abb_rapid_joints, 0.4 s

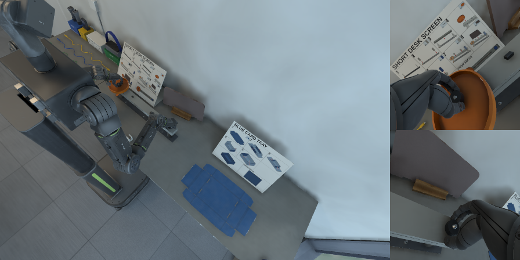R joints -13 22 -15 105 -10 -58 48, 403 -254 135, 0 0 -100, 94 -35 0, 34, tips 12 16 104, 20 62 106, 6 63 105, -8 33 55, -18 33 50. L joints -10 35 -22 104 9 -47 33, 410 244 139, 0 -1 -100, -100 4 0, 22, tips 13 -23 104, 19 -57 105, 6 -58 104, -8 -34 49, -18 -34 44. Torso joints 938. Base. Camera -64 -666 1251, 44 21 -87, 62 -78 12
T_ROB_R: MoveAbsJ [-13.2,21.7,-14.9,104.5,-10.1,-58.4,48.3], vmax, fine, tool0;
T_ROB_R: g_MoveTo 33.9;
T_ROB_R: Set_thumb [12.3,16.1,104.3];
T_ROB_R: Set_index [20.2,62.5,105.5];
T_ROB_R: Set_middle [5.7,62.7,105.2];
T_ROB_R: Set_ring [-8.0,33.3,55.3];
T_ROB_R: Set_little [-17.8,32.8,49.7];
T_ROB_L: MoveAbsJ [-9.5,34.8,-22.4,103.6,8.5,-47.1,33.0], vmax, fine, tool0;
T_ROB_L: g_MoveTo 21.6;
T_ROB_L: Set_thumb [13.2,-22.9,103.9];
T_ROB_L: Set_index [18.8,-56.6,104.9];
T_ROB_L: Set_middle [5.7,-57.6,103.7];
T_ROB_L: Set_ring [-8.4,-34.2,48.9];
T_ROB_L: Set_little [-18.1,-34.4,44.4];
Set_torso [938.2];
Set_base [0.0,0.0,0.0];

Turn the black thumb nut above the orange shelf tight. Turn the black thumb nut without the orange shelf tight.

T_ROB_R: MoveAbsJ [-13.0,21.7,-14.9,104.3,-9.9,-58.3,48.2], vmax, fine, tool0;
T_ROB_R: g_MoveTo 33.7;
T_ROB_R: Set_thumb [12.1,15.8,104.4];
T_ROB_R: Set_index [20.0,63.1,105.5];
T_ROB_R: Set_middle [5.8,62.7,105.0];
T_ROB_R: Set_ring [-7.9,33.3,54.7];
T_ROB_R: Set_little [-18.0,33.0,49.0];
T_ROB_L: MoveAbsJ [11.0,54.1,-49.8,95.0,55.3,-27.8,-11.4], vmax, fine, tool0;
T_ROB_L: g_MoveTo 4.7;
T_ROB_L: Set_thumb [15.5,-55.9,88.3];
T_ROB_L: Set_index [16.9,-36.8,97.8];
T_ROB_L: Set_middle [4.7,-42.5,98.7];
T_ROB_L: Set_ring [-8.5,-34.7,47.8];
T_ROB_L: Set_little [-18.0,-34.9,43.4];
Set_base [0.0,0.1,0.0];
